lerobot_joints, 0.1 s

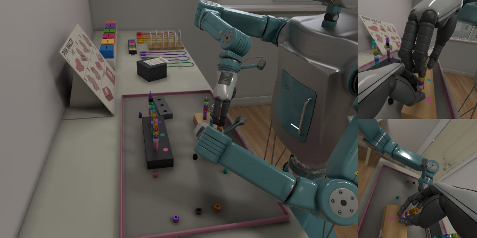R joints 114 15 -94 114 71 -60 52, 433 77 139, 0 -1 -100, 58 82 -1, 23, tips 15 28 124, 23 66 125, 6 66 125. L joints 51 31 -35 95 100 -85 -2, 436 79 64, -64 -38 -67, -50 87 -1, 7, tips 15 -36 124, 23 -56 125, 6 -59 125. Torso joints 205. Base. Camera 686 693 547, -17 -83 -54, -98 18 3
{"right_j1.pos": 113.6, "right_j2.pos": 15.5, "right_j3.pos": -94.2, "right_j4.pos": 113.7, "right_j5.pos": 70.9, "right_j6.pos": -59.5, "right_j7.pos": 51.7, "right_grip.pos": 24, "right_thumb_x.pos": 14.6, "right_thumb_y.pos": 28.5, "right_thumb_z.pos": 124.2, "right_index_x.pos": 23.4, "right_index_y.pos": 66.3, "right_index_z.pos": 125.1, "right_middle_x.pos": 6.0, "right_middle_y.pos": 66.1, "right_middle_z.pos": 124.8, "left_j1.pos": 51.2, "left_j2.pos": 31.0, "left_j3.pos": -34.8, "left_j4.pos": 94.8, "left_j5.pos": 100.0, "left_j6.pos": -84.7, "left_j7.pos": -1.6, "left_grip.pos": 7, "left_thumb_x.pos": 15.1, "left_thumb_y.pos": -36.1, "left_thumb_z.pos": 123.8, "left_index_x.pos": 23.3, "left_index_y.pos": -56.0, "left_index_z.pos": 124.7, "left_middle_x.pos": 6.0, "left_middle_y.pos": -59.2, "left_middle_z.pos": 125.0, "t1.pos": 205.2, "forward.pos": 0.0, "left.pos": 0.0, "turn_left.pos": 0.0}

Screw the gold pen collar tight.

{"right_j1.pos": 111.0, "right_j2.pos": 17.7, "right_j3.pos": -93.1, "right_j4.pos": 106.8, "right_j5.pos": 88.7, "right_j6.pos": -51.3, "right_j7.pos": 15.0, "right_grip.pos": 24, "right_thumb_x.pos": 14.7, "right_thumb_y.pos": 28.2, "right_thumb_z.pos": 124.3, "right_index_x.pos": 23.6, "right_index_y.pos": 66.9, "right_index_z.pos": 125.1, "right_middle_x.pos": 6.0, "right_middle_y.pos": 66.5, "right_middle_z.pos": 124.8, "left_j1.pos": 51.1, "left_j2.pos": 30.9, "left_j3.pos": -34.9, "left_j4.pos": 94.4, "left_j5.pos": 99.9, "left_j6.pos": -84.7, "left_j7.pos": -1.9, "left_grip.pos": 0, "left_thumb_x.pos": 15.5, "left_thumb_y.pos": -45.3, "left_thumb_z.pos": 121.4, "left_index_x.pos": 22.7, "left_index_y.pos": -52.5, "left_index_z.pos": 123.2, "left_middle_x.pos": 5.8, "left_middle_y.pos": -53.4, "left_middle_z.pos": 122.5, "t1.pos": 206.4, "forward.pos": 0.0, "left.pos": 0.0, "turn_left.pos": 0.0}
